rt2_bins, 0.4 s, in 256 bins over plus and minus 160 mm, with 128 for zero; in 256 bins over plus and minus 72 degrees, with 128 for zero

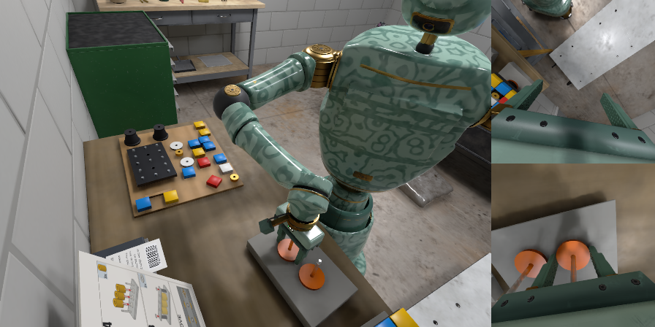R 507 -144 42, 0 0 -100, -54 -84 0, 59. L 506 355 257, 0 0 -100, 0 100 0, 110. Base. Camera 882 -148 625, -70 -25 -67, -40 91 7

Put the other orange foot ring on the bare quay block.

0 127 128 128 128 128 128 94 128 128 128 128 128 128 0 128 128 128
